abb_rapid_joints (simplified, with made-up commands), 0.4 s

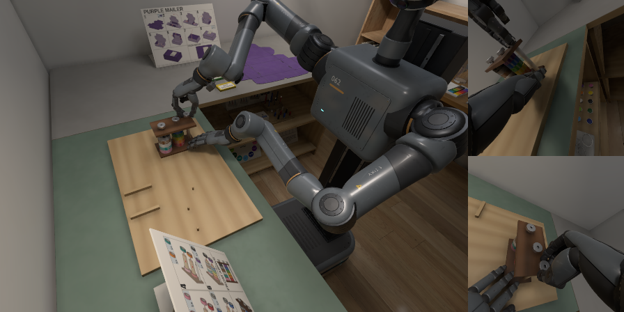R joints 99 102 -111 136 53 -66 95, 518 -326 140, 0 0 -100, 87 -49 0, 17, tips 17 29 123, 25 63 125, 6 61 125, -14 43 56. L joints 58 14 -78 101 25 -65 56, 446 -220 6, 4 -4 -100, -69 72 -6, 28, tips 58 -103 74, 33 -143 96, 6 -153 102, -22 -144 97. Torso joints 574. Base. Camera 707 388 660, -34 -62 -71, -90 44 5
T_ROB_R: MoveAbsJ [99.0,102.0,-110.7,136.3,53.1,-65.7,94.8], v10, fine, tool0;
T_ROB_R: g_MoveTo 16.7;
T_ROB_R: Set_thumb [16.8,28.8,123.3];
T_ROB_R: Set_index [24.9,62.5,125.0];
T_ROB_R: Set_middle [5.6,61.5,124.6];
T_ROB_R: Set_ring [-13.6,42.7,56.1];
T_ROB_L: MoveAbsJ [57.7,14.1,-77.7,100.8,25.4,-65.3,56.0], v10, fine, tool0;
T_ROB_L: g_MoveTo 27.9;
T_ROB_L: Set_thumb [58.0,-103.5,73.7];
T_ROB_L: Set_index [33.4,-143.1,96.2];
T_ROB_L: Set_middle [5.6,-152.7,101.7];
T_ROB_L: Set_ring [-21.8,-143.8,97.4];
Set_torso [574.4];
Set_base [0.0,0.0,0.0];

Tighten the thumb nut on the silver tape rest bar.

T_ROB_R: MoveAbsJ [101.9,83.5,-107.4,125.4,74.6,-95.2,138.7], v200, fine, tool0;
T_ROB_R: g_MoveTo 1.8;
T_ROB_R: Set_thumb [18.2,39.8,120.7];
T_ROB_R: Set_index [23.9,54.7,122.6];
T_ROB_R: Set_middle [5.6,55.9,122.6];
T_ROB_R: Set_ring [-13.4,42.5,56.2];
T_ROB_L: MoveAbsJ [58.5,13.2,-77.4,98.9,29.4,-66.7,54.7], v20, fine, tool0;
T_ROB_L: g_MoveTo 12.9;
T_ROB_L: Set_thumb [58.6,-103.1,73.9];
T_ROB_L: Set_index [33.2,-143.7,95.7];
T_ROB_L: Set_middle [4.6,-136.6,116.6];
T_ROB_L: Set_ring [-22.0,-143.6,97.4];
Set_torso [572.3];
Set_base [-0.1,0.1,0.0];
